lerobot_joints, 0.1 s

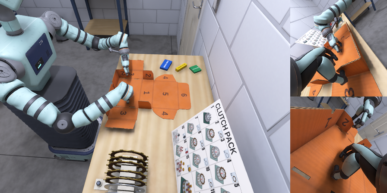R joints 57 28 -36 76 102 -89 -20, 543 -59 -3, 0 0 -100, 9 100 0, 16, tips 13 19 88, 15 59 88, 5 36 61. L joints 43 29 -17 100 95 -98 2, 509 90 58, 5 -12 -99, -34 93 -13, 22, tips 13 -15 91, 14 -63 91, 5 -36 62. Torso joints 229. Base. Camera 691 -652 745, -6 63 -77, 100 7 -1
{"right_j1.pos": 56.7, "right_j2.pos": 28.5, "right_j3.pos": -35.8, "right_j4.pos": 76.2, "right_j5.pos": 102.1, "right_j6.pos": -88.9, "right_j7.pos": -20.1, "right_grip.pos": 20, "right_thumb_x.pos": 12.5, "right_thumb_y.pos": 19.0, "right_thumb_z.pos": 88.0, "right_index_x.pos": 14.6, "right_index_y.pos": 58.7, "right_index_z.pos": 88.5, "right_middle_x.pos": 5.1, "right_middle_y.pos": 36.3, "right_middle_z.pos": 61.0, "left_j1.pos": 43.2, "left_j2.pos": 28.5, "left_j3.pos": -17.1, "left_j4.pos": 100.3, "left_j5.pos": 95.0, "left_j6.pos": -98.1, "left_j7.pos": 1.9, "left_grip.pos": 28, "left_thumb_x.pos": 13.2, "left_thumb_y.pos": -15.0, "left_thumb_z.pos": 90.7, "left_index_x.pos": 13.7, "left_index_y.pos": -63.4, "left_index_z.pos": 91.0, "left_middle_x.pos": 5.0, "left_middle_y.pos": -36.5, "left_middle_z.pos": 62.3, "t1.pos": 229.4, "forward.pos": 0.0, "left.pos": 0.0, "turn_left.pos": 0.0}

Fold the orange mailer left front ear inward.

{"right_j1.pos": 56.0, "right_j2.pos": 28.0, "right_j3.pos": -35.8, "right_j4.pos": 75.4, "right_j5.pos": 101.5, "right_j6.pos": -88.2, "right_j7.pos": -21.1, "right_grip.pos": 25, "right_thumb_x.pos": 14.2, "right_thumb_y.pos": 16.9, "right_thumb_z.pos": 90.5, "right_index_x.pos": 13.9, "right_index_y.pos": 62.2, "right_index_z.pos": 91.0, "right_middle_x.pos": 5.1, "right_middle_y.pos": 36.3, "right_middle_z.pos": 60.6, "left_j1.pos": 46.6, "left_j2.pos": 27.1, "left_j3.pos": -19.5, "left_j4.pos": 96.3, "left_j5.pos": 101.3, "left_j6.pos": -100.4, "left_j7.pos": -4.3, "left_grip.pos": 26, "left_thumb_x.pos": 13.1, "left_thumb_y.pos": -15.9, "left_thumb_z.pos": 90.2, "left_index_x.pos": 13.7, "left_index_y.pos": -63.5, "left_index_z.pos": 91.1, "left_middle_x.pos": 5.0, "left_middle_y.pos": -36.8, "left_middle_z.pos": 62.6, "t1.pos": 228.7, "forward.pos": 0.0, "left.pos": 0.1, "turn_left.pos": 0.0}
